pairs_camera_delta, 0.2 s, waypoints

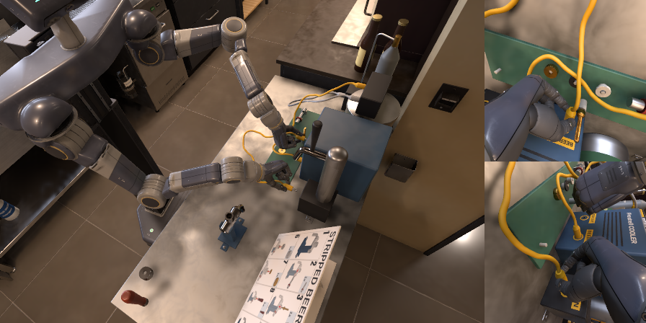R 149 81 938, 63 67 40, 50 -74 45, 4, tips 15 34 124, 16 59 125, 7 45 63, -10 42 56, -22 42 51. L 214 -89 1043, 91 3 42, 24 -85 -46, 4, tips 15 -32 124, 16 -58 125, 7 -45 63, -10 -42 56, -22 -42 51. Base. Camera 893, -9 -56 -83

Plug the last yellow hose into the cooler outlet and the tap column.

R: position x=+3 y=+3 z=-1 rotation rx=+0.2 ry=-0.3 rz=+0.2 grip=-4 thumb thumb_x=+3 thumb_y=+31 thumb_z=-14 index index_x=+6 index_y=-30 index_z=-15 middle middle_x=+0 middle_y=-1 middle_z=+1 ring ring_x=+0 ring_y=+0 ring_z=+0 little little_x=+1 little_y=-1 little_z=+1 | L: position x=+0 y=+1 z=+1 rotation rx=-0.4 ry=-0.5 rz=-0.3 grip=-4 thumb thumb_x=+5 thumb_y=-32 thumb_z=-14 index index_x=+6 index_y=+31 index_z=-16 middle middle_x=+0 middle_y=+0 middle_z=+0 ring ring_x=+0 ring_y=+1 ring_z=+1 little little_x=+0 little_y=+0 little_z=+0 | base forward=+0 left=+1 turn_left=+0.0
